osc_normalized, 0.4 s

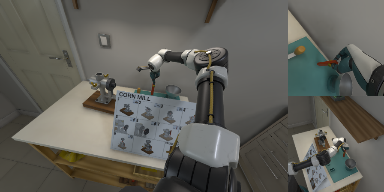R 446 -687 145, -18 -18 -97, 68 -74 1, 0, tips 15 35 124, 16 56 125, 7 44 65, -9 41 57, -21 41 52. Base. Head -52 34. Camera 100 -76 549, 45 -64 -62, -78 -62 8

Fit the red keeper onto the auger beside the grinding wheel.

[0.026, 0.022, 0.113, 0.077, -0.130, -0.275, 1.00, 0.000, 0.000, 0.000, 0.000, 0.000, 0.000, 0.000, 0.007, -0.008, -0.006, 0.005, -0.002, -0.002, 0.005, -0.011, 0.000, 0.000, 0.000, 0.000, 0.000]
